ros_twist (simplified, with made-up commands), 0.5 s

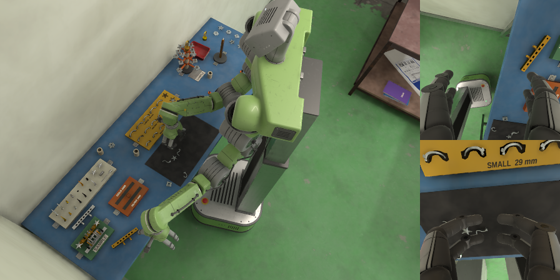R 356 56 36, -10 4 -99, -39 -92 0, 23, tips 18 -19 131, 18 20 131, -18 19 130, -18 -19 131. L 297 533 129, 0 0 -100, 98 -18 0, 126, tips 18 74 147, 18 -74 147, -18 -74 147, -18 74 147. Base. Camera 149 791 1505, 2 -47 -88, -97 -21 9

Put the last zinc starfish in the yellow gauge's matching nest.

right_twist: {linear: {x: -0.059, y: 0.096, z: -0.019}, angular: {x: 0.00, y: -0.08, z: 1.35}}
right_gripper: {position: 0.023}
right_thumb: {thumb_x: 0.000, thumb_y: 0.000, thumb_z: 0.000}
right_index: {index_x: 0.000, index_y: 0.000, index_z: 0.000}
right_middle: {middle_x: 0.000, middle_y: 0.000, middle_z: 0.000}
right_ring: {ring_x: 0.000, ring_y: 0.000, ring_z: 0.000}
left_twist: {linear: {x: 0.000, y: 0.000, z: 0.000}, angular: {x: 0.00, y: 0.00, z: 0.00}}
left_gripper: {position: 0.126}
left_thumb: {thumb_x: 0.000, thumb_y: 0.000, thumb_z: 0.000}
left_index: {index_x: 0.000, index_y: 0.000, index_z: 0.000}
left_middle: {middle_x: 0.000, middle_y: 0.000, middle_z: 0.000}
left_ring: {ring_x: 0.000, ring_y: 0.000, ring_z: 0.000}
cmd_vel: {linear: {x: 0.000, y: 0.000}, angular: {z: 0.000}}
